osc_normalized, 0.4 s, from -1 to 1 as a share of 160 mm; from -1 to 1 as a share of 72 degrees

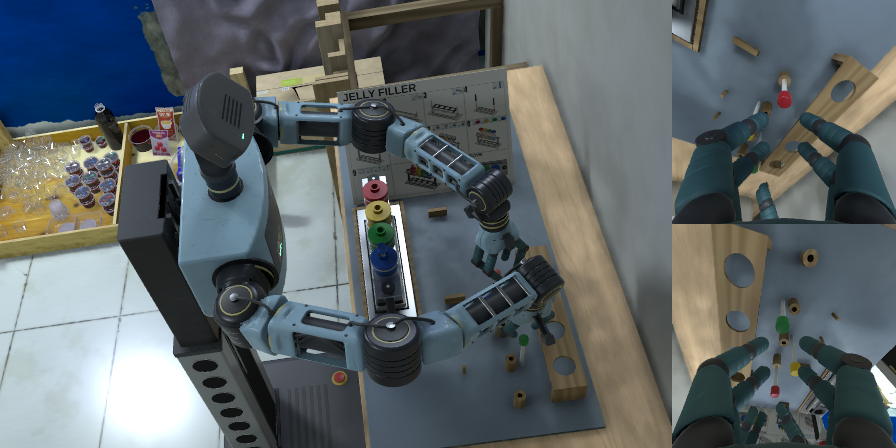R 579 -185 178, -5 21 -98, -97 -25 0, 31, tips 18 -23 131, 19 24 131, -19 24 131, -19 -24 131. L 569 -50 178, 10 -15 -98, 87 49 2, 31, tips 19 24 131, 19 -23 131, -19 -24 131, -19 24 131. Base. Camera 335 -988 1601, -6 62 -79, 99 -8 -14

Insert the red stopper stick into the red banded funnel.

[0.004, 0.012, 0.006, 0.000, 0.000, 0.000, 0.45, 0.000, 0.000, 0.000, 0.000, 0.000, 0.000, 0.000, 0.000, 0.000, 0.000, 0.000, 0.000, 0.000, 0.013, 0.000, 0.000, 0.000, 0.000, 0.44, 0.000, 0.000, 0.000, 0.000, 0.000, 0.000, 0.000, 0.000, 0.000, 0.000, 0.000, 0.000, 0.000, 0.000, 0.000]
